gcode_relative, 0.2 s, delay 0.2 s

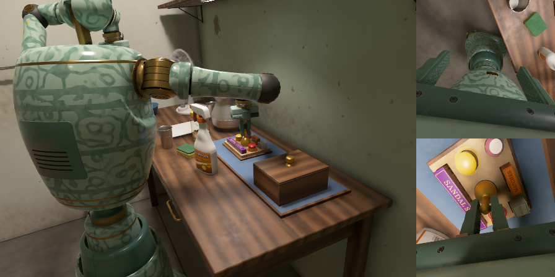R 469 -399 89, 0 0 -100, 40 -92 0, 17. L 341 78 389, 0 0 -100, 0 -100 0, 110. Base. Camera -656 -639 560, 86 32 -39, 31 -95 -9

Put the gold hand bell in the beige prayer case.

T1 G91 G1 X0.4 Y0.1 Z-4.6 A0.0 B0.0 C0.0 S14.3
